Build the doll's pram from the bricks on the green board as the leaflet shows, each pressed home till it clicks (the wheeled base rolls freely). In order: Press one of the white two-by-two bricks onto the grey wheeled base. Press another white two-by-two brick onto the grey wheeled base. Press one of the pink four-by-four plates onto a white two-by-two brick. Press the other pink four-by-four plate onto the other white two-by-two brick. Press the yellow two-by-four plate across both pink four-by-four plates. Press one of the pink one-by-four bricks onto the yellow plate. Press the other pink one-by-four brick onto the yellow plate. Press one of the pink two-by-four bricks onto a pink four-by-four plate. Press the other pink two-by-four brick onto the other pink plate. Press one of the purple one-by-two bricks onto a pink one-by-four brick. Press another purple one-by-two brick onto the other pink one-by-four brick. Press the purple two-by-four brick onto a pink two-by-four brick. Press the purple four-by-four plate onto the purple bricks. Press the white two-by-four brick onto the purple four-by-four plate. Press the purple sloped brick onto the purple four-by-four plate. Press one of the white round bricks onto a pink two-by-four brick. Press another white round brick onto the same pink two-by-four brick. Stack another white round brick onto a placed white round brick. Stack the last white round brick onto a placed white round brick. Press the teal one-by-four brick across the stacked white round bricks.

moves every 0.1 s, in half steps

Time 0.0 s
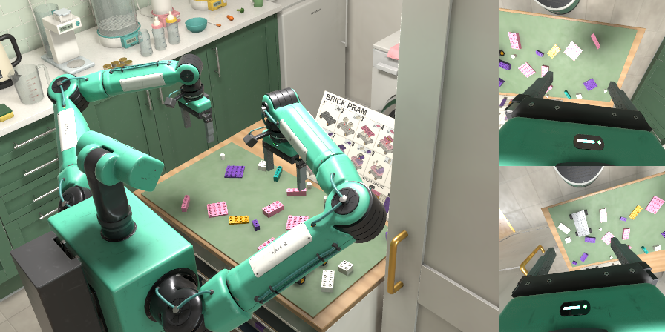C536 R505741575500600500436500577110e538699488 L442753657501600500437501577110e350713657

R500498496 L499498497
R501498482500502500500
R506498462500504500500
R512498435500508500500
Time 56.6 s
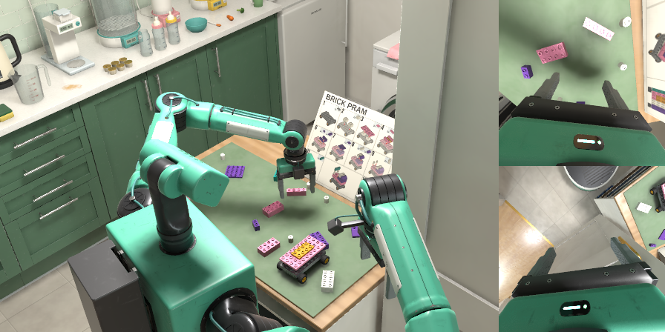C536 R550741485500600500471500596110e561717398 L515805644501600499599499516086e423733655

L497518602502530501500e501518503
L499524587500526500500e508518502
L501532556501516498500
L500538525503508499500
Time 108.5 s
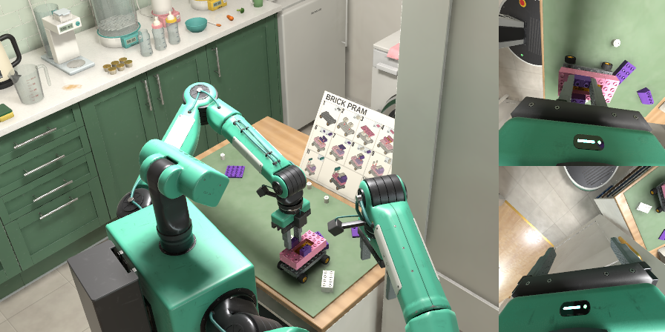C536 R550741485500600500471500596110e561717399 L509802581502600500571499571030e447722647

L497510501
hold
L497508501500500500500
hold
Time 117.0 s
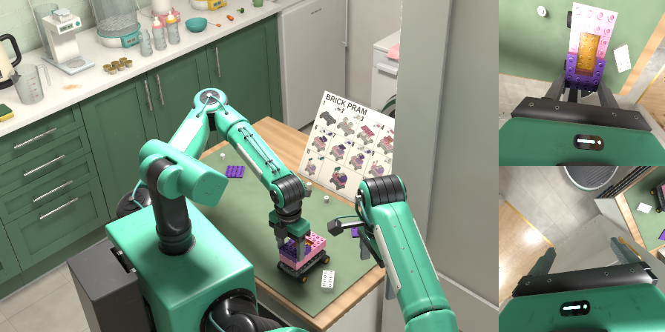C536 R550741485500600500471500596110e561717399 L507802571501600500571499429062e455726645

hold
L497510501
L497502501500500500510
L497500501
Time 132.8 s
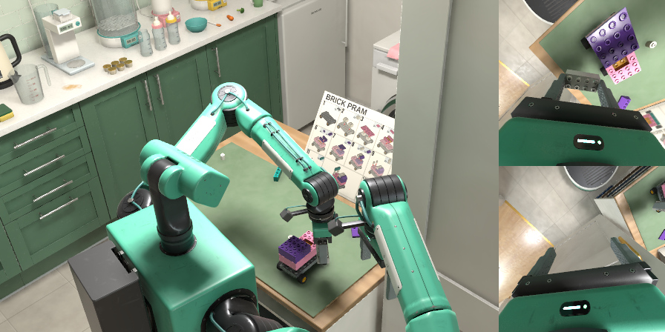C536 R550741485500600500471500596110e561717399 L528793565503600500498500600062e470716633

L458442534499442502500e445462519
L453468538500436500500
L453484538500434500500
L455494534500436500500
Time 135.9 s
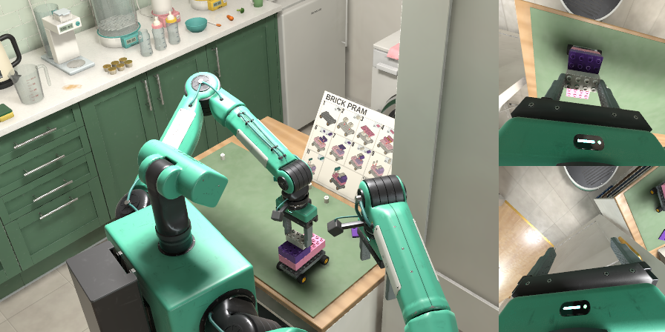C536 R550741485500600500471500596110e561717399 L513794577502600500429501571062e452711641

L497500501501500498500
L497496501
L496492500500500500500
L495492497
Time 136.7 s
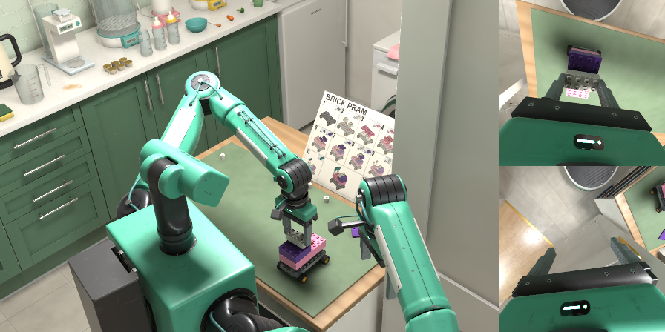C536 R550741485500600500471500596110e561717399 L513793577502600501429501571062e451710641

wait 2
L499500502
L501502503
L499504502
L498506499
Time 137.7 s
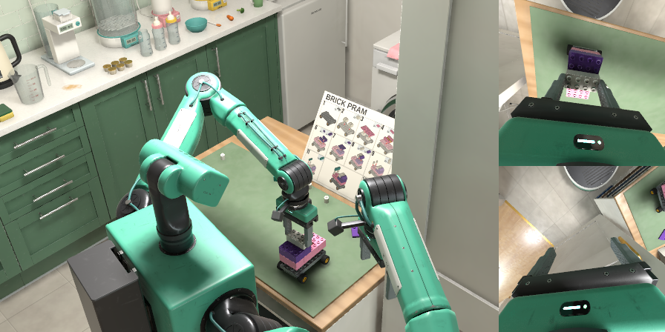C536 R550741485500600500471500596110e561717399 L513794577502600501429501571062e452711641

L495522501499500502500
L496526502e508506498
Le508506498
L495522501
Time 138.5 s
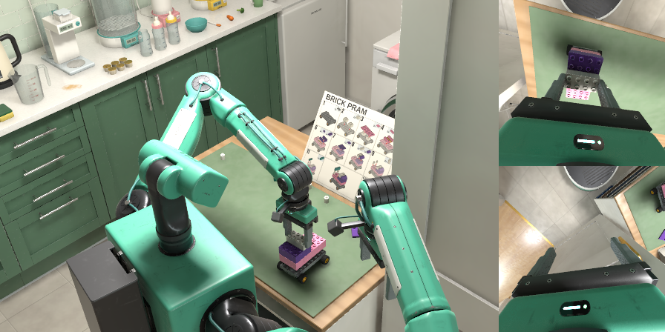C536 R550741485500600500471500596110e561717399 L513795577502600501429501571062e452711641

L497500501500500500510
hold
L496498500
hold
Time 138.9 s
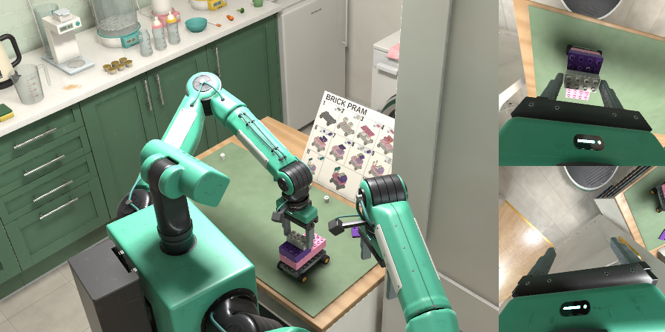C536 R550741485500600500471500596110e561717399 L513795577502600501429501571072e452711641

L497492498
L502476501499498502500
L511460509499494502500
L537466528500482500500
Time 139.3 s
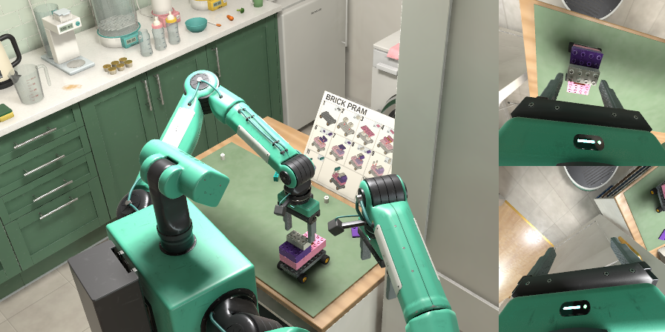C536 R550741485500600500471500596110e561717399 L515790578502600500427501568072e451709641

L561484546500470500514e513500494
L578514558500464500500e530512492
L585536560501460498500e542524491
L584548562501460498500e549534491
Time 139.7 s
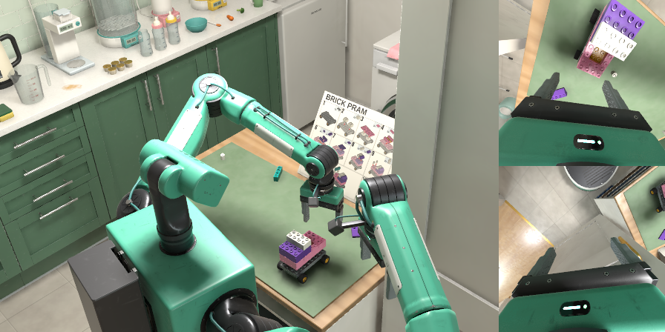C536 R550741485500600500471500596110e561717399 L533794591501600501411501545086e456712639

L583550561501460498500e550538489
L583552561501460498500e552540486
L584550559501462498500e557544482
L577548555501464498500e552544481
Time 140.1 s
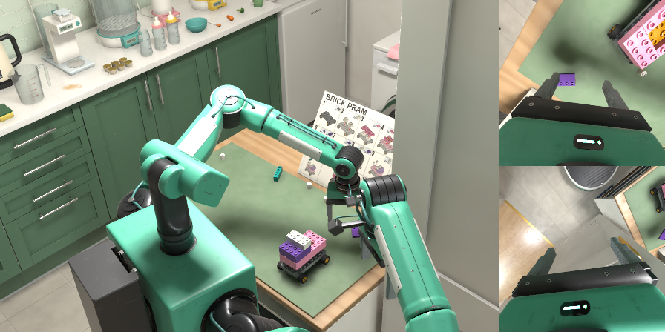C536 R550741485500600500471500596110e561717399 L551805604500600501401500517086e467720636

L566544549501468498500e548542481
L548540537501476498500e539538483
L531536522501486498500e530534487
L515528511501492498500e518524492
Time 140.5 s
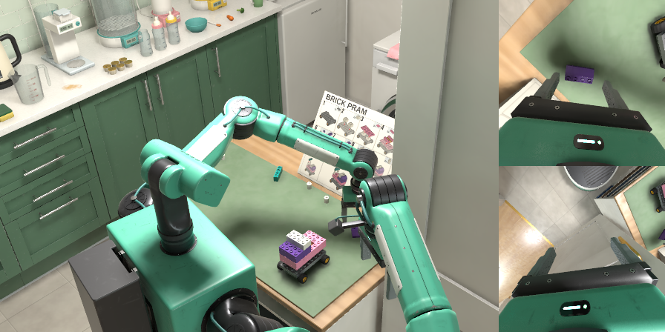C536 R550741485500600500471500596110e561717398 L561813611500600501400500501086e475728633

L506518506e512516495
Le505510499
hold
hold
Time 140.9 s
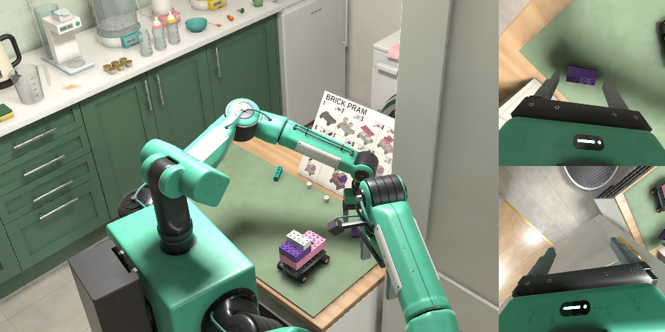C536 R550741485500600500471500596110e561717398 L562815611501600501400501500086e476729632

L497512501
L497526501
L496528500
L497522501
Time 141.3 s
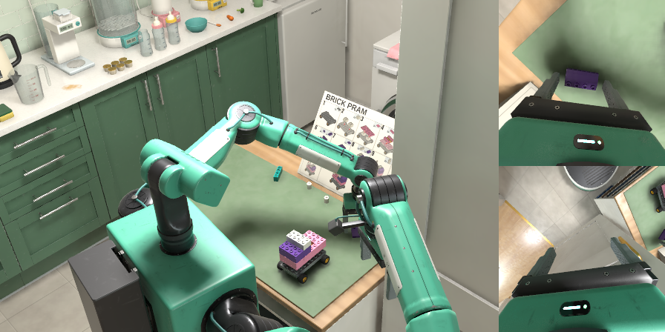C536 R550741485500600500471500596110e561717398 L562820611501600501400501500086e477732633

L497512501
L498508499499500497460
L498504499499500497460
L496502500500500500460
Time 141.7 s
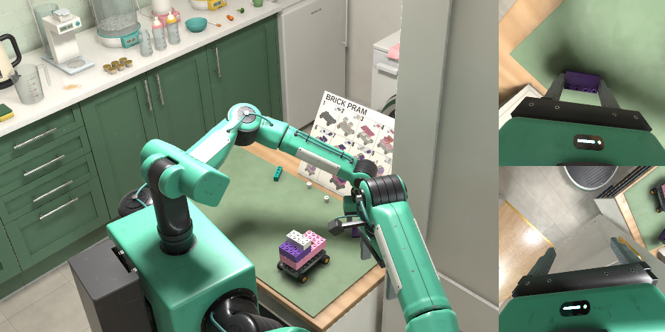C536 R550741485500600500471500596110e561717398 L562822611502600501400502500063e477733633

L497498501500500500460
L497500501500500500490
L497500501500500500490
L496502500500500500490
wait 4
L494478499e502488497
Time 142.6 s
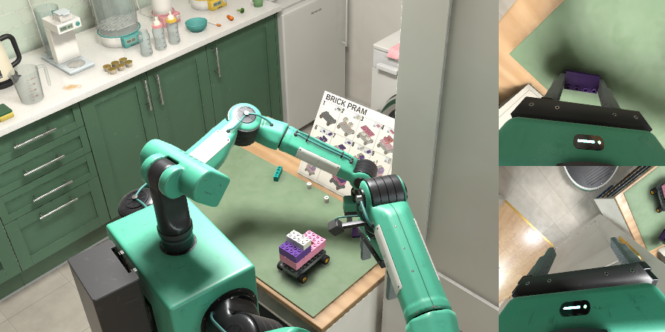C536 R550741485500600500471500596110e561717398 L562822611501600501400501500063e477733633

L488454493500504500500e491470500
L468436479500512500500e478458506
L447434463500520500500
L431434452500526500500
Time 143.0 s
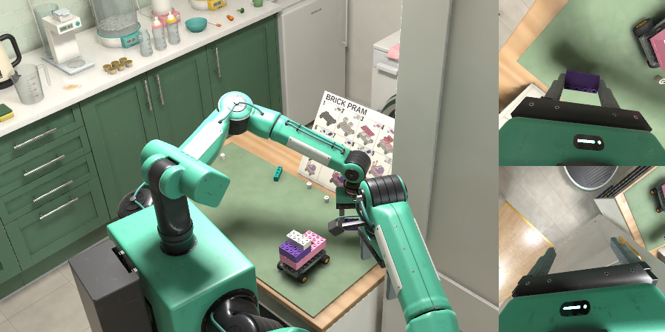C536 R550741485500600500471500596110e561718398 L554809605502600501401502511063e472724635

L421438446499530502500
L418440442499532502500e456456512
L419440440499534502500e456454509
L416438441499534502500e457460508
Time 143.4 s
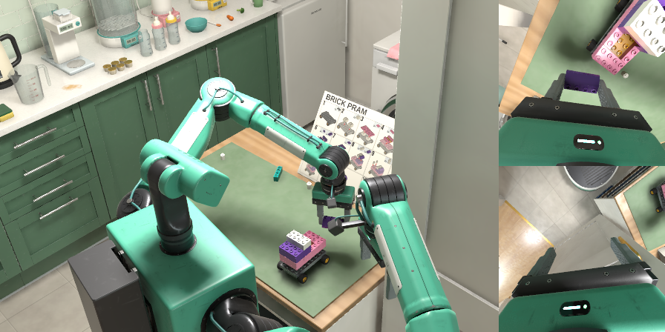C536 R550741485500600500471500596110e561717398 L537796593502600501406502535063e461714638

L416440441499532502500e457466508
L414448437500534500500e462472506
L412460436500536500500e468476505
L415474440499534502500e476482502
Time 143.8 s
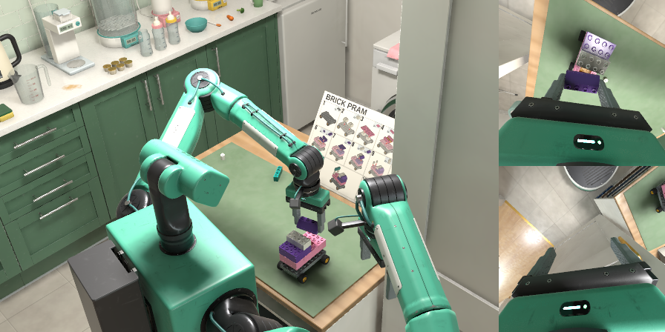C536 R550741485500600500471500596110e561717398 L519786579503600501418502558063e452707639

L422488447499530502500e484490500
L440504459499524502500e492498502
L459516472499516502500
L478520483499508502500
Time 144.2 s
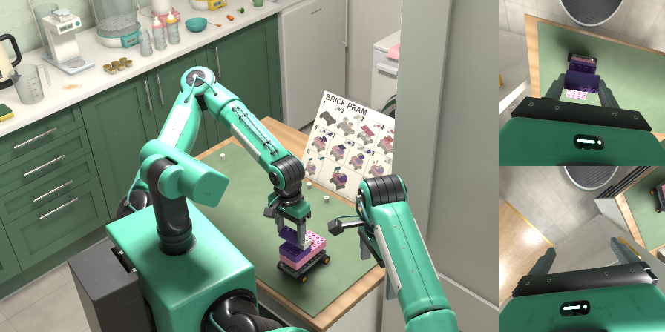C536 R550741485500600500471500596110e561718399 L508788571502600500428501570063e450706639

L491516492
L495508497
hold
hold
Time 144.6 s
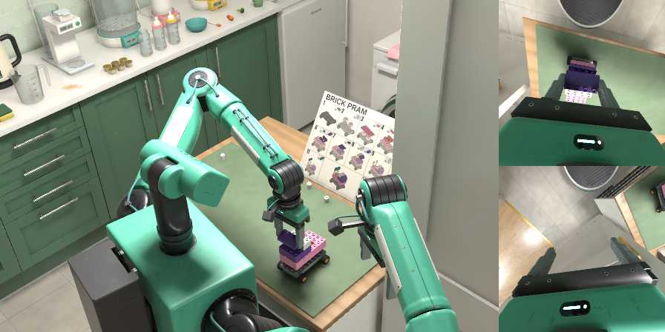C536 R550741485500600500471500596110e561717399 L507789571502600500429501570063e451707639

L497498501
hold
hold
L499510502500502500500
L501520503
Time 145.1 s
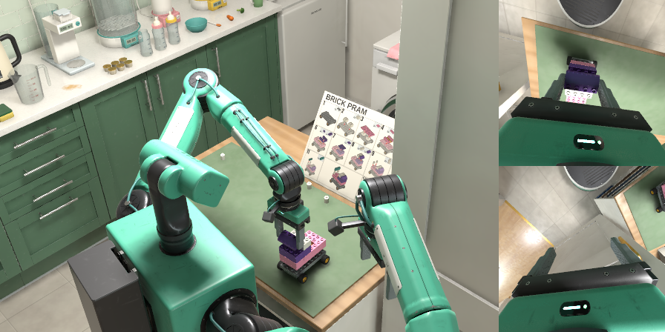C536 R550741485500600500471500596110e561717399 L507791571501600500429501571063e451707640

L501522503
L499518502501500498500
L497514501
L499510502
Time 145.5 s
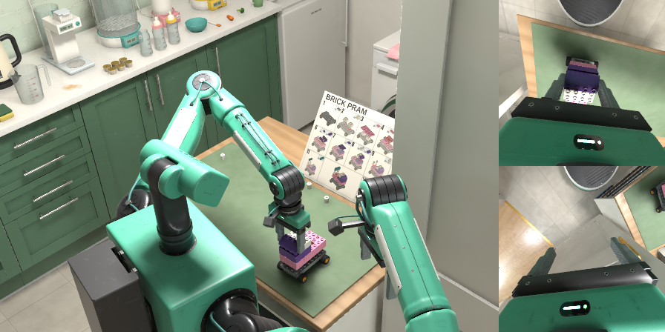C536 R550741485500600500471500596110e561717399 L508795571502600501429501571063e453709640

L499508502
L497508501
L496510500
L496514500
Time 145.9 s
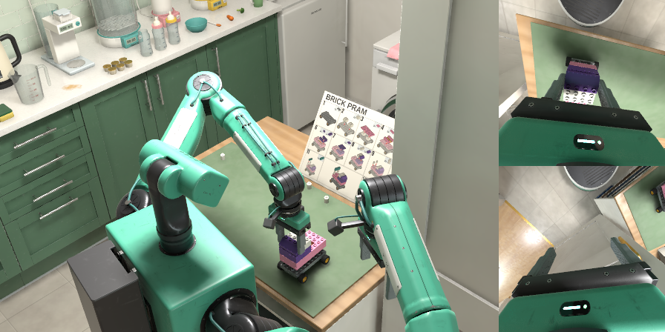C536 R550741485500600500471500596110e561717399 L508796571502600501429501571063e453710640

L496520502499500502500
L496524502
hold
hold
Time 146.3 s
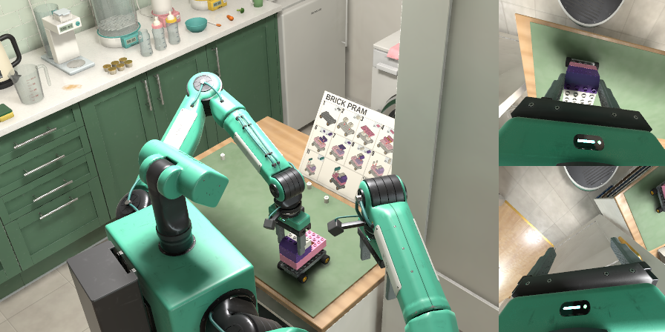C536 R550741485500600500471500596110e561717399 L508796571502600500429501571063e453711640

L497508501
L497502501500502500510
L497500501
L496498500500500500500
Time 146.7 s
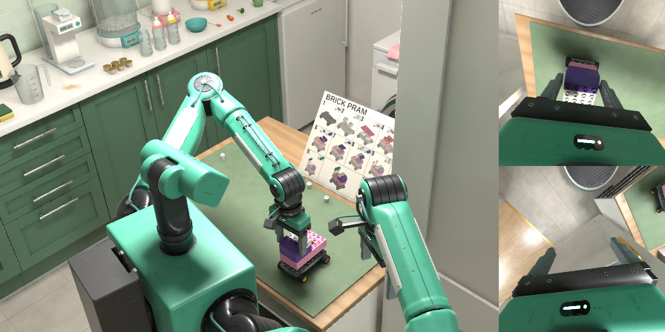C536 R550741485500600500471500596110e561718399 L508797572502600500430501571073e453711640

hold
L497494498
L497476501e494484494
L497454505500502500500
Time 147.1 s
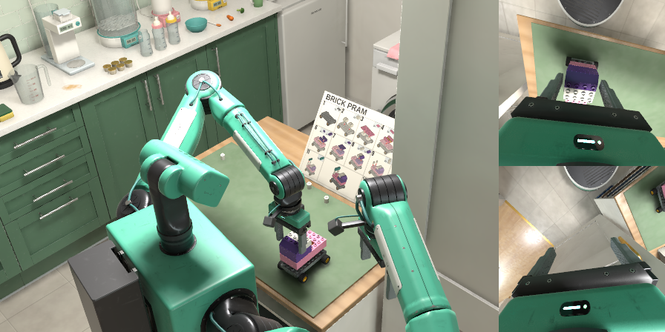C536 R550741485500600500471500596110e561717399 L508793572502600500430501571073e452709640

L497440521500516500500
L498442545500532500500
L499462575500550500500
L497490597500564500465e434536536
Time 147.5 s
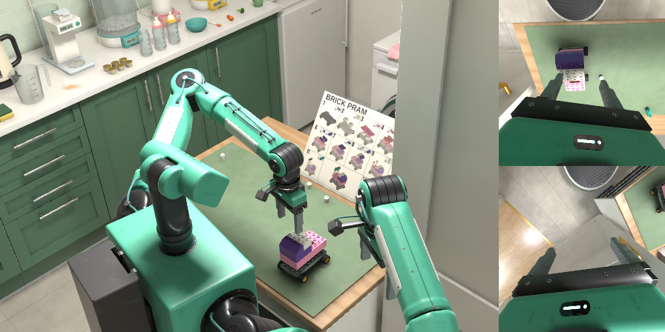C536 R550741485500600500471500596110e561717399 L508783584502600500453501588073e441709644

L496510604500568500500
L497526597500566500500
L498560572502552501500
L499590546503534499500e492550518
